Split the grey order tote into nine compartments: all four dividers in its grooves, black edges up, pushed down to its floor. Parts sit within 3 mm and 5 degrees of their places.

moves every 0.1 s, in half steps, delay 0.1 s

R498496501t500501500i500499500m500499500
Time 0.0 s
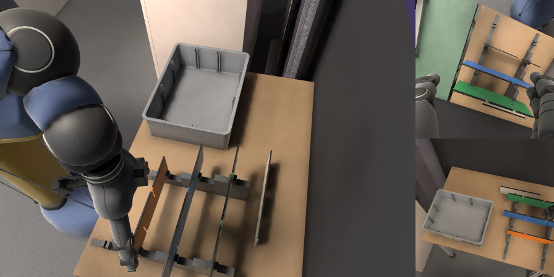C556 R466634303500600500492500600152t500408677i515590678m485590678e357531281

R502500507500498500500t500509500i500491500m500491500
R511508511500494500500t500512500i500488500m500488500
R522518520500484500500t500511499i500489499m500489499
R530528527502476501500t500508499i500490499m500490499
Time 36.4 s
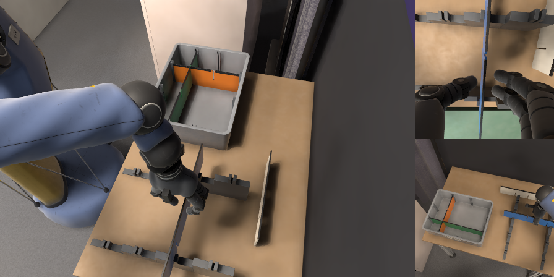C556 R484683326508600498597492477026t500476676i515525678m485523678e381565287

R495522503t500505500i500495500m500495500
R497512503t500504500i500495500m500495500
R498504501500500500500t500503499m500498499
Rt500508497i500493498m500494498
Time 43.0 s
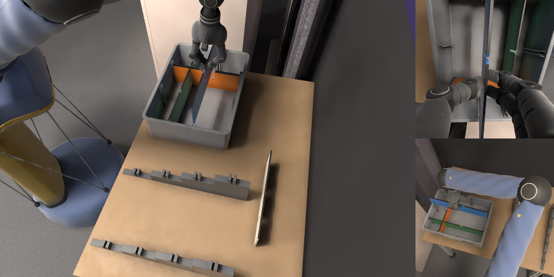C556 R500677450494600506403493524000t500490676i515510678m485510677e451551356

R495508497
R495506495
R497506497
R496508499
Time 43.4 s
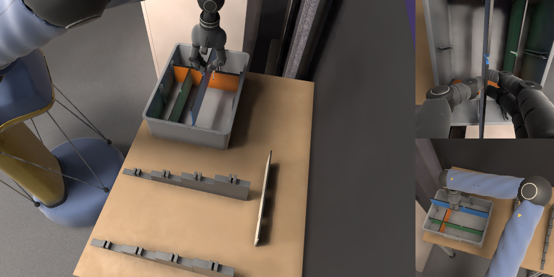C556 R500679449494600506403493524000t500490676i515510678m485510677e451552355

R496510499
R498512499
R498514501
R497516503498500501500
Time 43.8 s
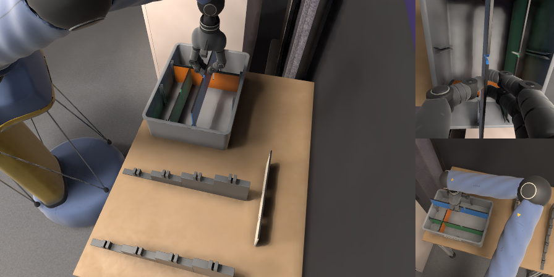C556 R500682449494600506403493524000t500490676i515510678m485510677e452553355

R497520503
R499526504496500501500
R499532504
R497534503498500499500e522524512
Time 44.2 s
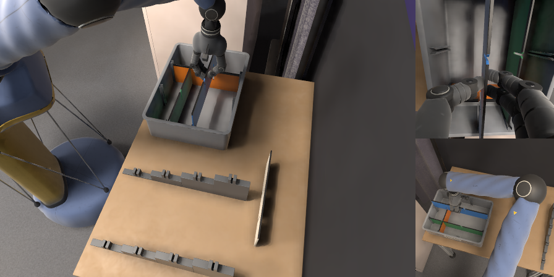C556 R500688450493600504403492524000t500490676i515510678m485510677e455555359

R498532501498500499500e519524507
R496532501
R496534501
R498536501
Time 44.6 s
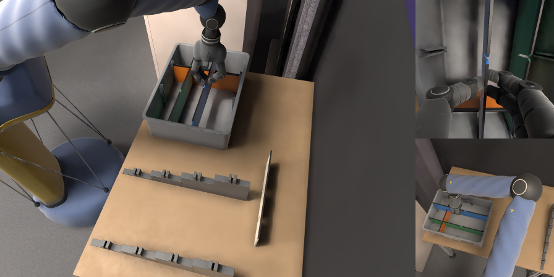C556 R500696450493600503403492524000t500490676i515510678m485510677e458559361

R498536501
R498534501
R496530501
R496524499
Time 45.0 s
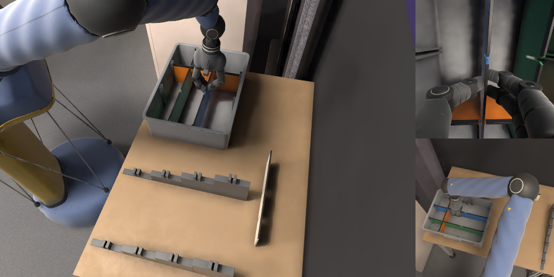C556 R500705450493600503403492524000t500490676i515510678m485510677e461562363

R498516499
hold
R496504501
hold
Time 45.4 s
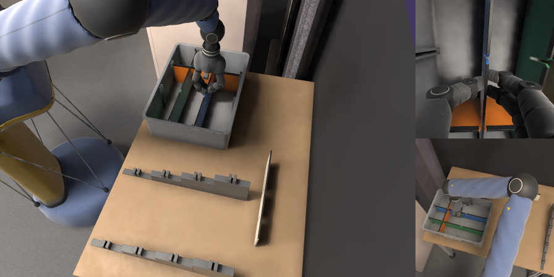C556 R500707450493600503403493524000t500490676i515510677m485510677e462564363

hold
Rt500511496i500491497m500492497
R498502501t500499500i500499500m500499500
R498500501t500498500i500501500m500501500
Rt500498500i500503500m500502500
R496498501t500497500i500504500m500504500
R496492501t500501500i500500499m500500499
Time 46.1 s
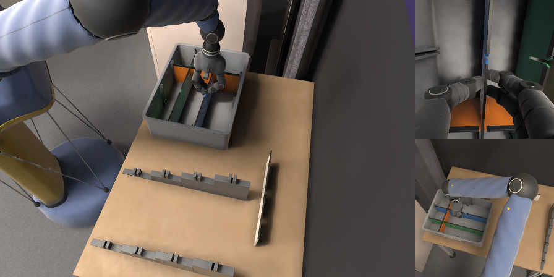C556 R500708450493600503403493524002t500487676i515512678m485512678e462564363

R498478501t500492500i500508500m500508500
R498462501t500491500i500509500m500508500
R498442501m500508501e485482488
R498426499t500496500e481476487
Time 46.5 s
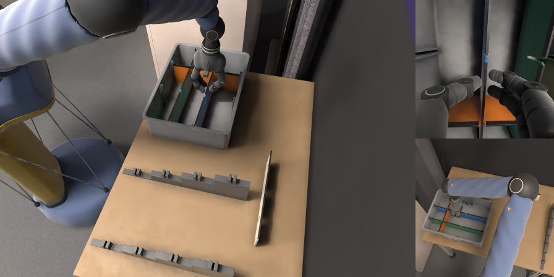C556 R500704450493600503403493524015t500481676i515518678m485518677e461562363

R499424496t500498500
R501428490m500501500
R511440468
R522452442
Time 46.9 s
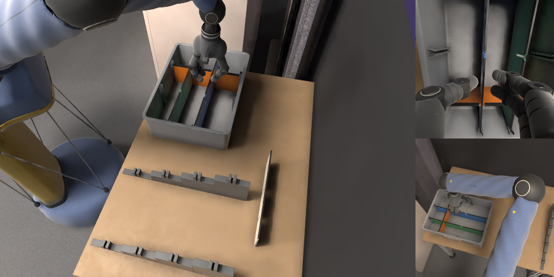C556 R500688449493600503403493524023t500477676i515522678m485522678e455555359

R529468421499500502500
R533478407e479510447
R534486403499500502500e481516447
R534492403e485514457
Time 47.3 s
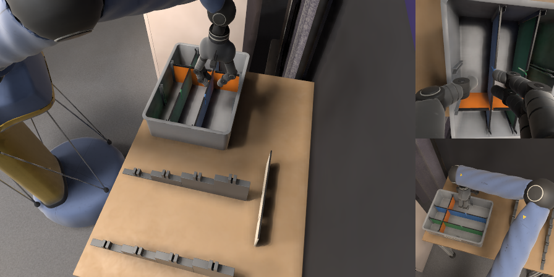C556 R507681432493600503403492524023t500476676i515522678m485522678e449554348

R533496405497498503500e487514463
R534498403
R534502402498500501500
R534502403499500502500
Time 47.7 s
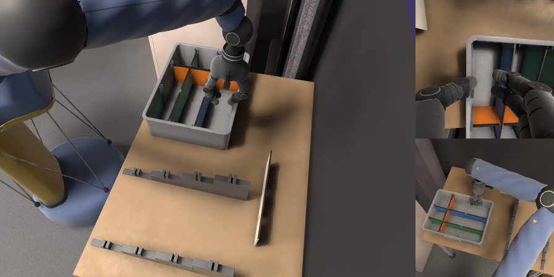C556 R515680411490599504403490523023t500476676i515522678m485522678e444557338

R534504402499500504500
R536504402
R535506406498500501500
R534506403498498501500
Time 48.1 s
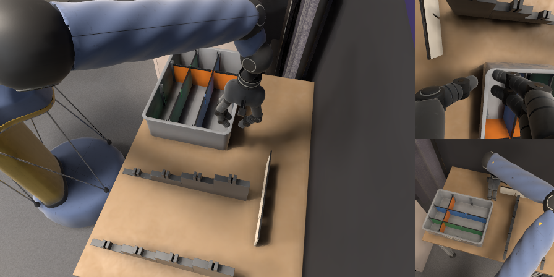C556 R523682389488599505404487524023t500476676i515522678m485522678e442559332

R534508403498498501500e511518497
R534508403498500501500e515520500
R534510403498500501500e519520505
R533512405498500501500
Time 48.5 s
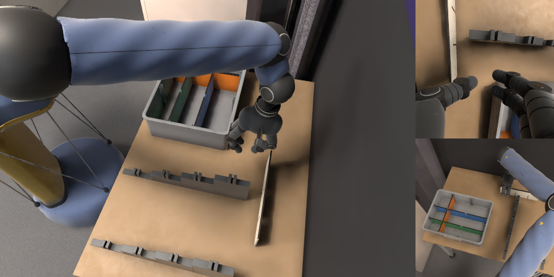C556 R531684367486599505404485523023t500476676i515522678m485522678e442562330

R532514409
R531516413
R523522428
R516524446
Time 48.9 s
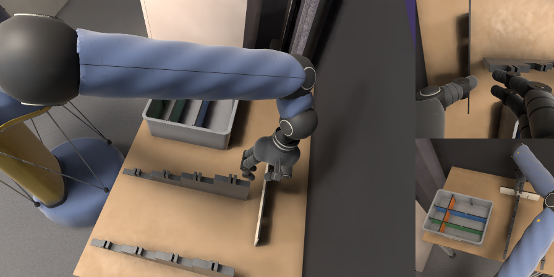C556 R539688347484599504404484523023t500476676i515522678m485522678e445566331

R508524471
R500518492
R498508499
R498500501
